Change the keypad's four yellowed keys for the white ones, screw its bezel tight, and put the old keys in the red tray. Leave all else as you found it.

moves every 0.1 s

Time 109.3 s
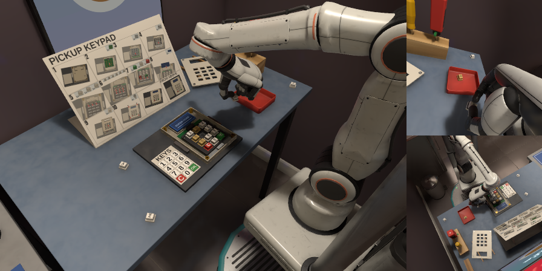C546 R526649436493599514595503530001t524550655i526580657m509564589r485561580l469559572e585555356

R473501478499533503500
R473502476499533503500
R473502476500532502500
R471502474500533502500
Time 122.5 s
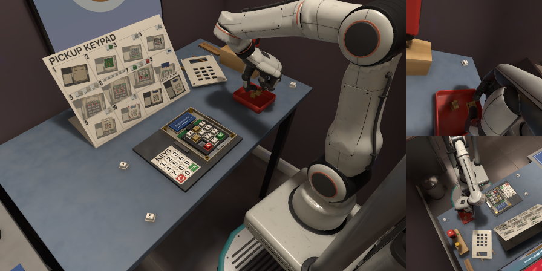C546 R552657455500600500599500515006t524547654i525586657m509564589r485561580l469560572e578557368

hold
R501506499
R502512498
R503514498
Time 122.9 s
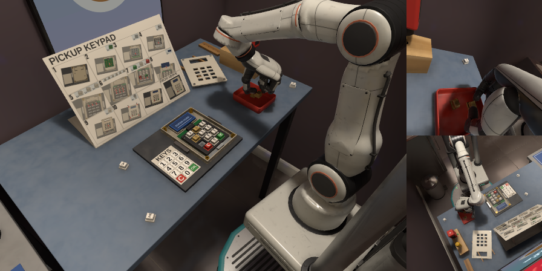C546 R552660455500600500599500515006t524547654i525586657m509564589r485561580l469560572e577557368

R503513498
R502511499
R501509499t500503499
R501504500t500501500i500499499
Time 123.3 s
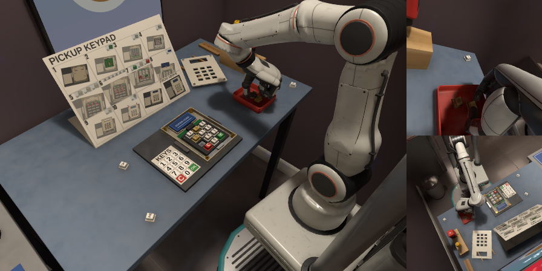C546 R553665455500600500599500515006t524547654i525586657m509564589r485561580l469560572e576557369

Rt500499500i500501500
Rt500499500i500502500
Rt500497500i500503501
Rt500498500i499502500m500498506r500497504l501497503
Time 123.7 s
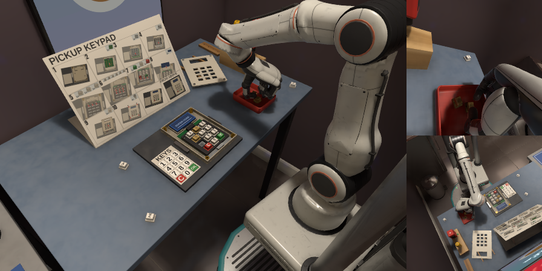C546 R553665455500600500599500515009t524545655i525588657m509564589r485561580l469560572e576557370

Rm500497510r501496505l500498504
Rm500498512r500498509l501497508
Rm500500509r500499506l501499505
Rm500501506
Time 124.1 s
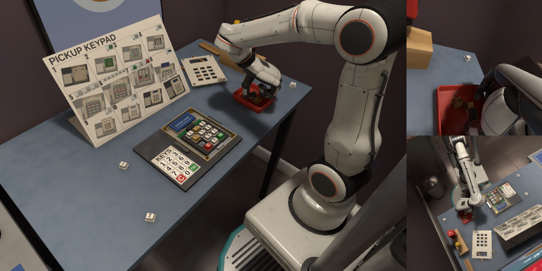C546 R553665455500600500599500515009t524545654i525589657m509561602r486557589l469556580e576557370

Rm500500503r500500503l500500502
Rm500500502r500500503l500500502
Rr500500503l500500502
R500498500r500500503l501500502
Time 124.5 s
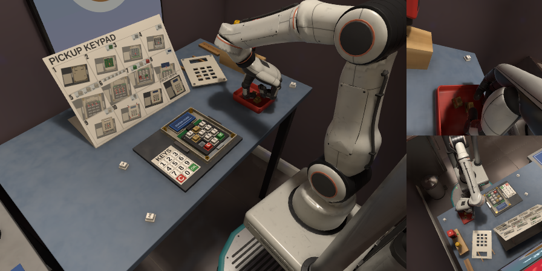C546 R553665455500600500599500515009t524545654i525589657m509561605r486557592l469556582e576557370

R500492500l501500502
R501484500500499500500
R506479503500493500500l500499501
R511479507500486500500
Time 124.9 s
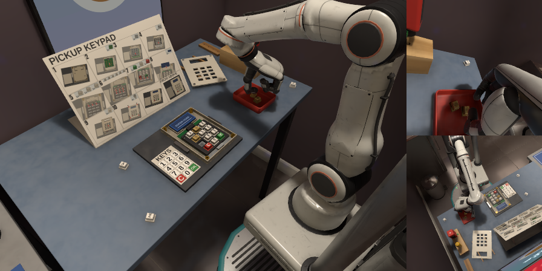C546 R554658456500600500598500522009t524545654i525589657m509561605r486557594l469556584e579557367

R516485510500478499500
R519490512501472499500
R520493513502468499500l501500500
R519494512502467499500
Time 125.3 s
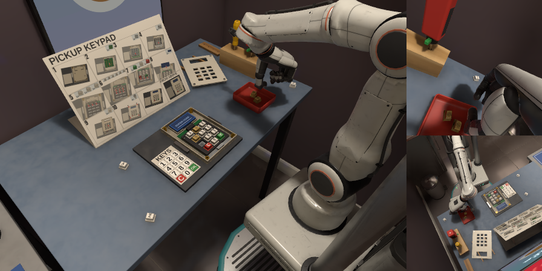C546 R562654462501600500579499561009t524545654i525589657m509561605r486557594l470555584e587555356

R517495511502468499500
R516496511503468500500
R516497510503467500500
R516497509503468500500
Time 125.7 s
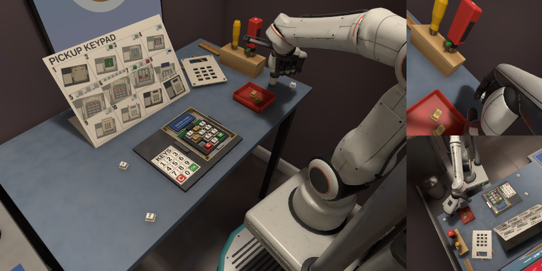C546 R569653466502600501540498591009t524545654i525589657m509561605r486557594l470555584e592556343

R513497508503473500500
R510497507503479501500
R509498506502482501500
R509499506502483500500
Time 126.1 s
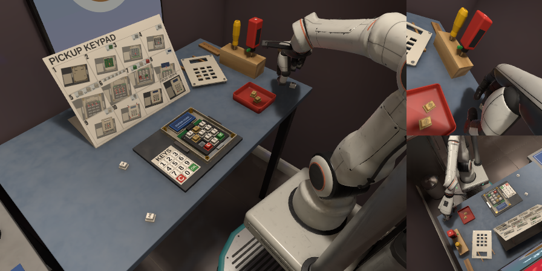C546 R573652469501600503509497600009t524545654i525589657m509561605r486557594l470555584e591557337

R509499506502485500500
R509499505502486501500
R508499505501486501500
R508499505501485501500
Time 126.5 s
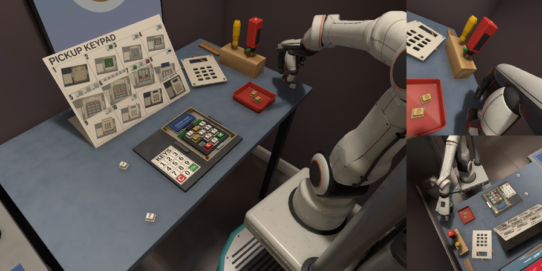C546 R576652472500600505486495599009t524545654i525589657m509561605r486557594l470555584e588557338

R508499505501485501500
R508499506501484501500
R508500506501484500500
R509500506501484500500
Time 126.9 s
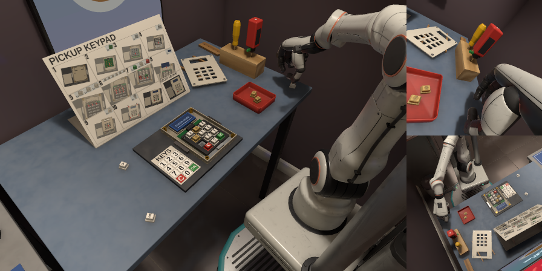C546 R579652474498600506463494593009t524545654i525589657m509561605r486557594l470555584e587556344

R510501506501481501500
R512500508501478501500
R514501510501475501500
R517502512500472501500
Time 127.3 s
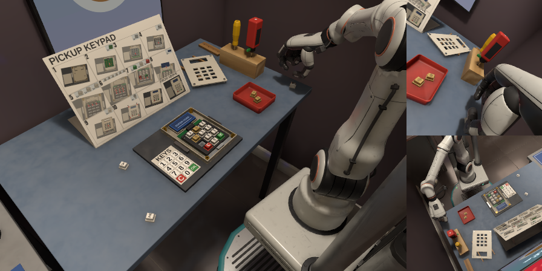C546 R584652478495600506433492574009t524545654i525589657m509561605r486557594l470555584e588555357

R519504513500471501500
R519505513500474501500
R516507511499479501500
R511510507499485500500
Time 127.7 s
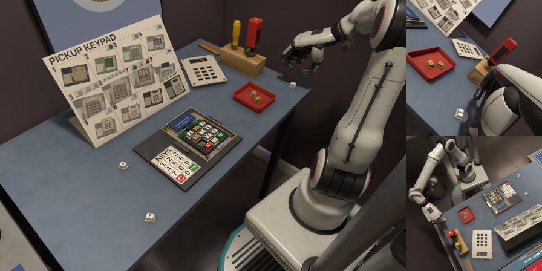C546 R591654484492600505412491546009t524545654i525589657m509561605r486557594l470555584e596558376

R506512503499491500500
hold
R501502500
hold
hold
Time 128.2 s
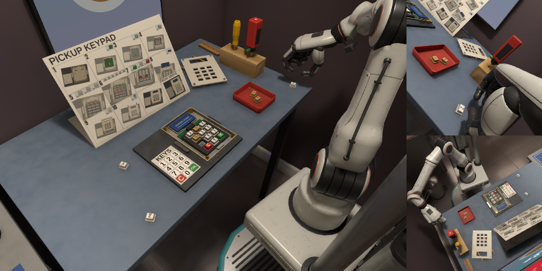C546 R593657484492600503409491541009t524545654i525589657m509561605r486557594l470555584e598560382

R498504496
R497510493500499500500
R497512492
R498512493
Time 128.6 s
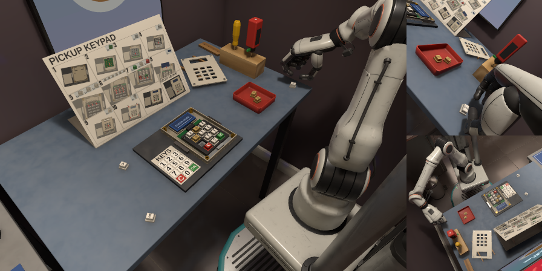C546 R592661482492600503409491540009t524545654i525589657m509561605r486557594l470555584e598560381

R499512495
R499512498
R499509499
R499506500
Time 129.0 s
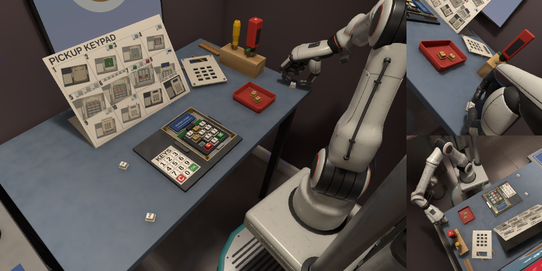C546 R591666481492600503409491540009t524545654i525589657m509561605r486557594l470555584e598561382

R500506500
R500506499
hold
hold
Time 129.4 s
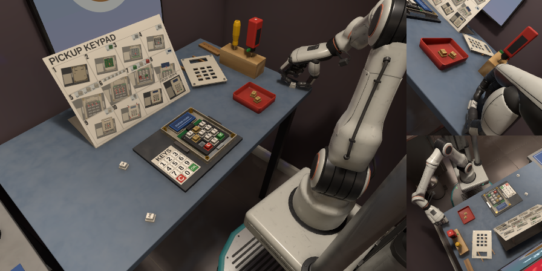C546 R591668481492600503409491540009t524545654i525589657m509561605r486557594l470555584e598561383

hold
Rt500505500i501495500
hold
Ri501495500
Rt500503500i500495500
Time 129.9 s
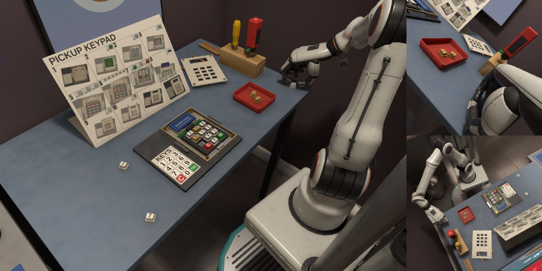C546 R591668481492600503409491540002t524549654i526584657m509561605r486557594l470555584e598561383

Ri500495500
Rt500500499i500498498
Rt501503497i501495496m500500497r500500497l500501497
Rt501506496i501493495m500500495r500500496l501500496
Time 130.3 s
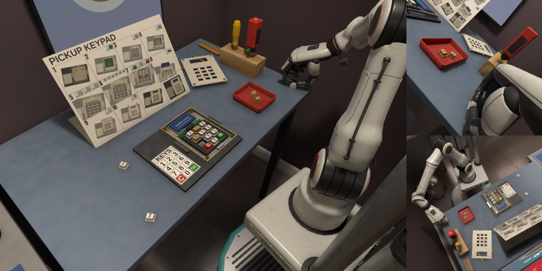C546 R591668481492600503409491540003t524548654i525583656m509561604r486557593l470556584e598561383

R500498500t501507497r500500496l501501496
R500495500t501509497i502492497m500500495r500500496l501501496
R500493499m500500496r500500496
R500492499m500500496r500501496l500501497
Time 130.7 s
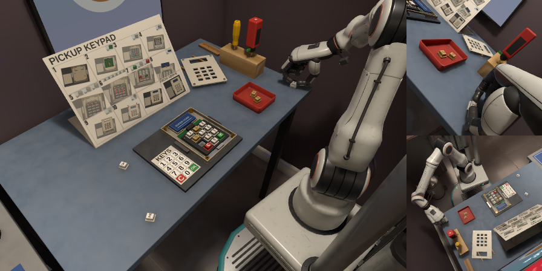C546 R591666481492600503409491540002t525549655i526583657m509562597r486557587l470557578e598561383

R500491499i501492496m500500496r500501496l500501497
R500487499500499500500m500500496r500501496l500501497
R500488499m500500496r500501496l500501497
R500493500m500501496r500501496l500501497
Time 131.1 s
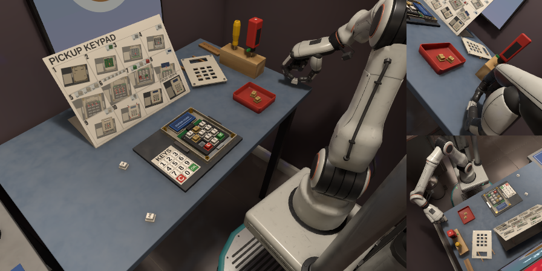C546 R591662481492600504409491540002t525549655i526583657m509562592r486558583l470558575e598560381

hold
Rm500502498r499502498
hold
R498497497
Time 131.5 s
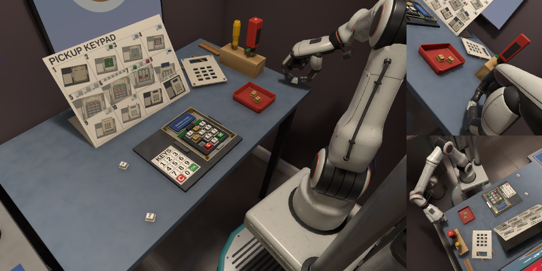C546 R591662481492600503409491540003t525549655i526583657m509564589r486560580l469559573e598560381

R494492494500499500500
R487489488500497499500
R478490481499495499500
R469491473498492499500
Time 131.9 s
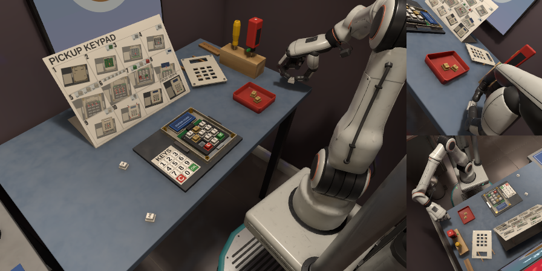C546 R584658475493600502407492535003t525549655i526583657m509564589r486560580l469559573e595558376

R462492467497489499500
R457492463497486498500
R454493461496483498500
R454494460496482498500
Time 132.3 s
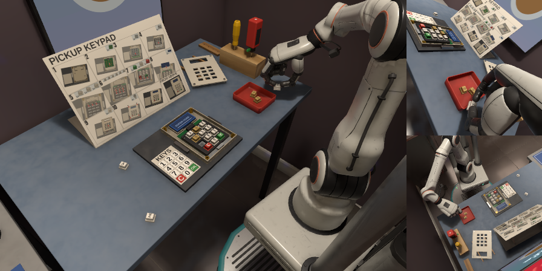C546 R566655458497600497401497514003t525549655i526583657m509564589r486560580l469559573e590556366

R454495460495481497500
R453495460495480497500
R453496460495479497500
R454496460496479497500
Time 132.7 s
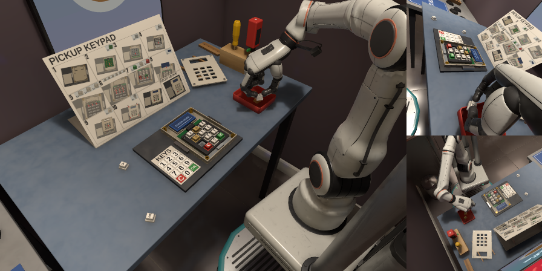C546 R547653440505600493401504483003t525549655i526583657m509564589r486560580l469559573e587555359

R453497460496480497500
R453498459496480497500
R453498459497480497500
R454498459497481497500
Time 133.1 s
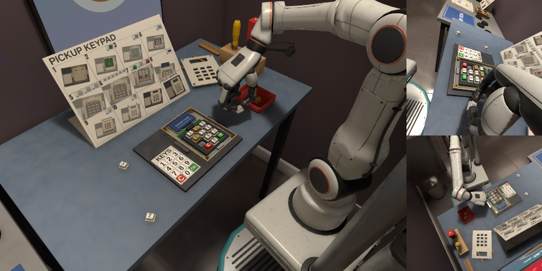C546 R528652423515599493411510455003t525549655i526583657m509564589r486560580l469559573e586555358

R453499458498482497500
R454501459498484498500
R456501460498486498500
R460503464498488498500
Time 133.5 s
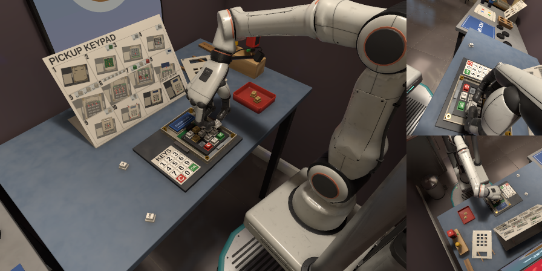C546 R509653405523597496425515435003t525549655i526583657m509564589r486560580l469559573e583556360

R465504469499491500500
R474507477499494501500
R485509486499497501500
R493509494
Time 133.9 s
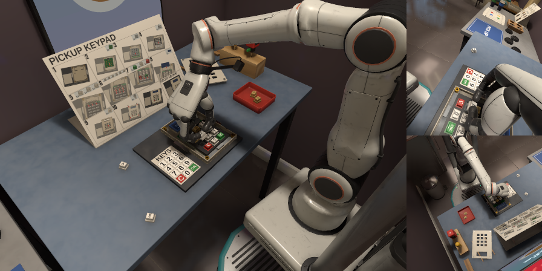C546 R499656397525597498431516429003t525549655i526583657m509564589r486560580l469559573e578556363

R498505498
hold
hold
R501499501500500501500
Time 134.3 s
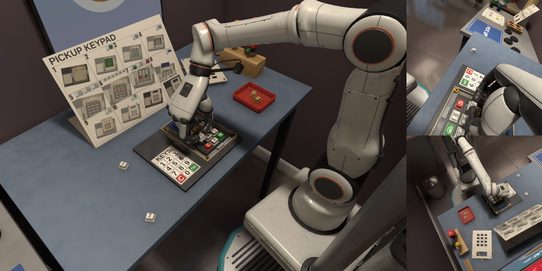C546 R499657396524597497431515429003t525549655i526583657m509564589r486560580l469559573e578556363

R502501500500499501500
R504504497501498501500
R504506497502498500500
R503506498
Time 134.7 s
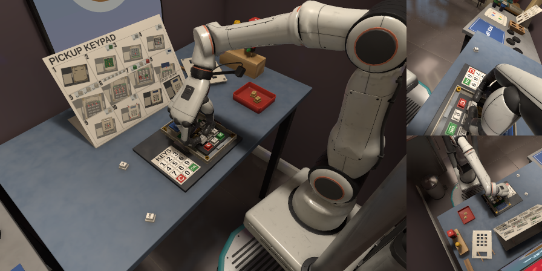C546 R500659396523597499433515428003t525549655i526583657m509564589r486560580l469559573e578556362

R501504500
R499503500
R498502500
R498502500
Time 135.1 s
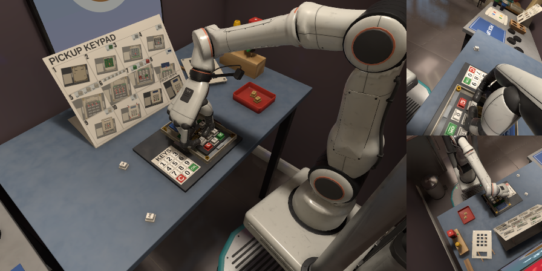C546 R499661396523597499433516428003t525549655i526583657m509564589r486560580l469559573e577556363

R500501500500500503500
R502501500501500508500
R504500500501500512500
R504500500501500513500
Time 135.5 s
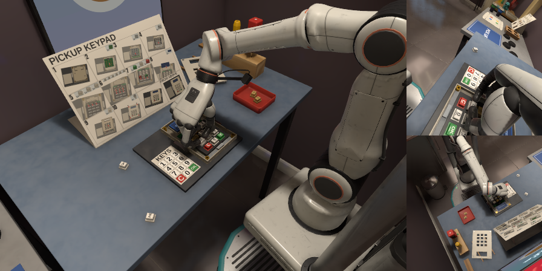C546 R499661396511599500431507428003t525549655i526583657m509564589r486560580l469559573e581556360

R504501501500500513500
R504501501500500511500
R503500500500500507500
R502500500
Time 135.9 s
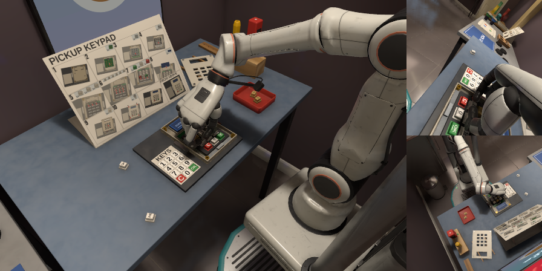C546 R500662396497600500431498428003t525549655i526583657m509564589r486560580l469559573e586555356

R501500500500500501500
R501500500
Rt500504498i500496498
Rt501500500i500499500
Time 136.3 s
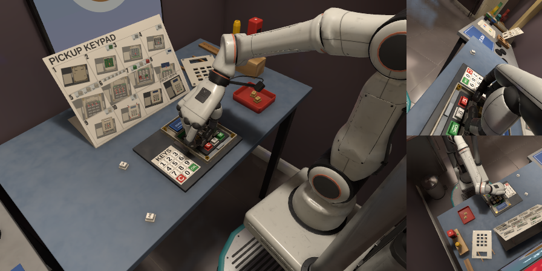C546 R500662396497600500431497428004t524548655i526583657m509564589r486560580l469559573e586555356

Rt500499500i500501500
Rt500498500i500502500
hold
Rt500498500i500502500
R501498500t500498501
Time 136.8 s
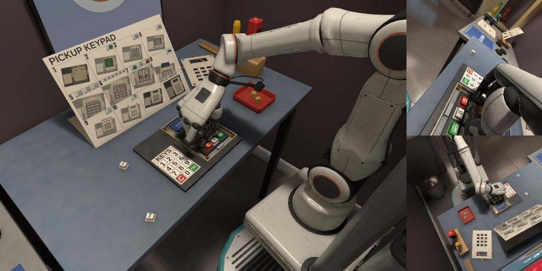C546 R500662396497600500431498428006t525547654i526585657m509564589r486560580l469559573e586555356

R501496500t500498501
R500492501t500496501i499504500m500499502r500499502l500499502
R498487503t500498500m500499508r501496504l501498505
R497485504m500497510r500498508l500498504
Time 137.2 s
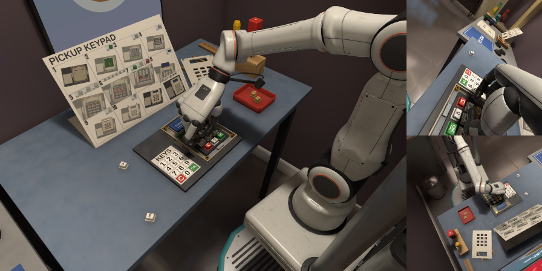C546 R499658396497600500431497428010t525544655i525588657m509563592r486558582l469558575e587555355

R497485504m500498510r500499506l501498508
R498485503m499500508r500500504
R497484504r500500503l501499506
R498488503r500500503
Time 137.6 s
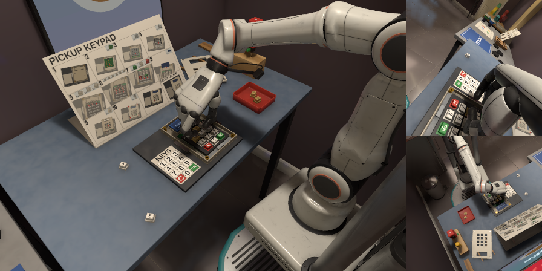C546 R498652398497600500431498428010t524544655i525590657m509561603r486557589l470556582e587555355

Rm500500502r500500503
Rr500500503
Rr500500503
hold
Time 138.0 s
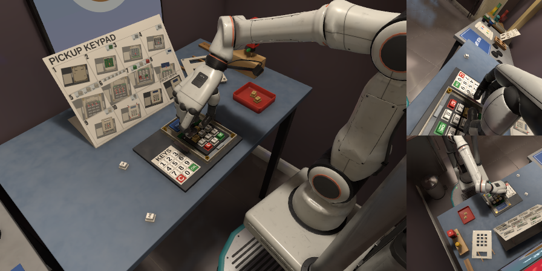C546 R497651398497600500431498428010t524544655i525590657m509561605r486557593l470555584e587555355

R500498500500502500500t500502499i500498499
R500496501500505499500t500506497i501494497m500501498r500500498l500500498
R499498502500510499500t500502499i500497499m500501500r499500500l501500500
R498502503500516500500t501506498i501494498m500500498r500500497l501500498
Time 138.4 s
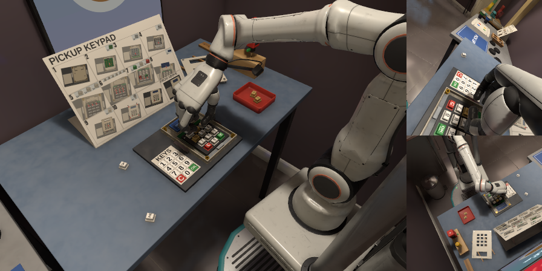C546 R497650399498600500425498433005t525548653i525586655m509562604r486557592l470555583e588555354

R498505503500522499500t500498501i500501501m500500502r500500501l500500502
R498506503500526499500t500501500i500498500m500500501r500501500l500500501
R498507502501527500500t499497502i499502502m500500502r500500502
R499507502501525500500
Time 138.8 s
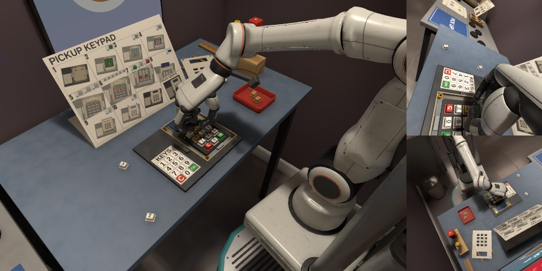C546 R496653400500600499407500464004t525548654i525586656m509561605r486557593l470555584e594556348

R500507501501518500500
R500509501501511501500t500499500
R500508501501506501500
R501504500
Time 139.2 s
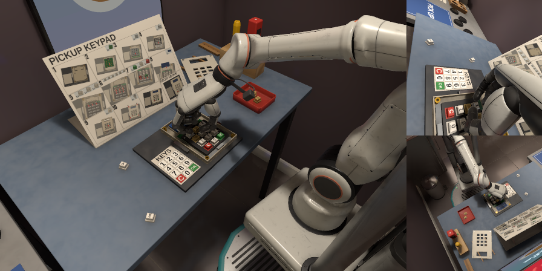C546 R495657400500600500401500483006t524547654i525587657m509561605r486557594l470555584e597556345

hold
hold
hold
R500506500
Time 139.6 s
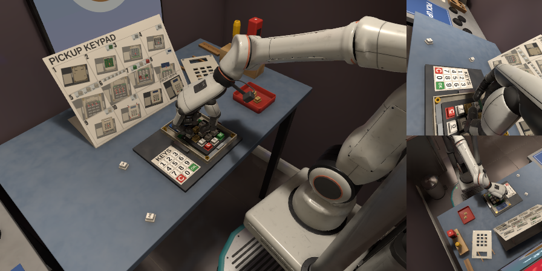C546 R495657400500600500401500484006t524546654i525587657m509561605r486557594l470555584e598556344

R500511500
R500511500
R500507500
R500505500
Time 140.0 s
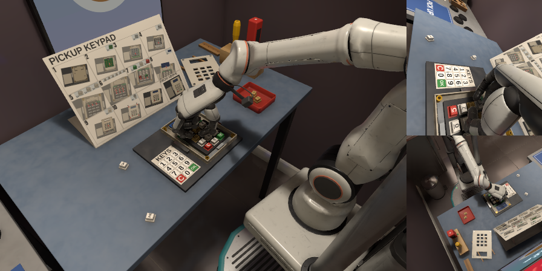C546 R495661400500600500401500483006t524546654i525587657m509561605r486557594l470555584e596556346

R501505500
R501503500
hold
Rt500502501i500497500
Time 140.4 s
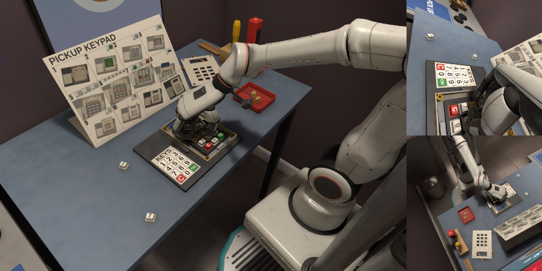C546 R495662400500600500401500483006t524547654i525587657m509561605r486557594l470555584e596556346

Rt500505501i501494500
hold
Rt501501499i501497498
Rt501503497i501496496m500500497r500501497l501501497
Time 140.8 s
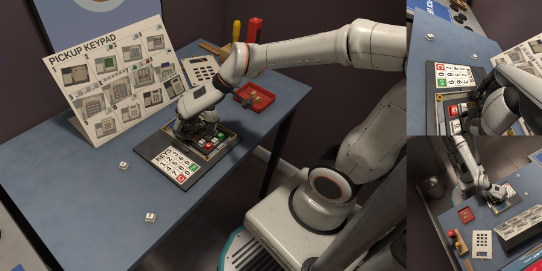C546 R495662400500600500401500484004t524548656i525585658m509561605r486557594l470555584e596556346

Rt501504497i501495496m500499495r500500496l501501496
Rr500500496
R501498500m500500495r500500496l501501496
R501496500m500500495r500500496
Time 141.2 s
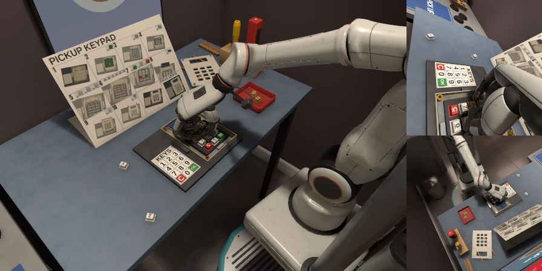C546 R495662400500600500401500483005t524547655i526585657m509561600r486557589l470557580e596556346

R500494500r500501496l500501497
R500492500m500500496r500501496l500500497
R500491501m500500496r499501496l500501497
R501490501
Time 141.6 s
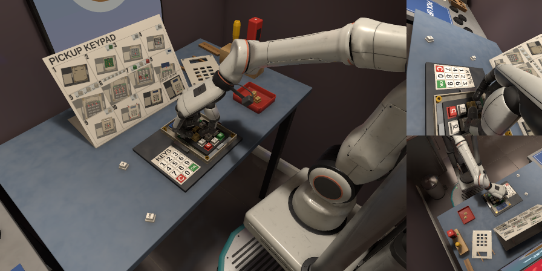C546 R495659400500600500401500483005t524547655i525585657m509561594r486558584l470558576e597556345

R501493500t501505498m500501497r499501497l500501497
hold
Rm500502498r500502498l500501498
hold
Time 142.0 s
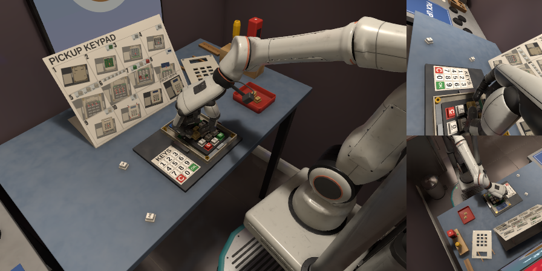C546 R495658400500600500401500484006t525547655i525585657m509562591r486559581l469559573e598556345

R501499501i500496498m500502498r500502498
R502493503
R505487506
R514486515500502500500t500504498
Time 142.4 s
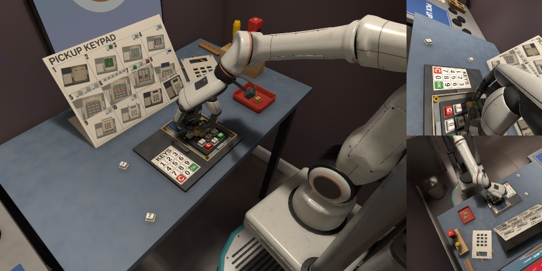C546 R497654402500600500401500484006t525547655i525585657m509564589r486561579l469560572e598556344

R523489526500504500500i500497499m500499502r500500501l501499501
R531492536499506500500
R537494543500507499500t501505498i501496499
R540497546500509499500i501495498m500501499
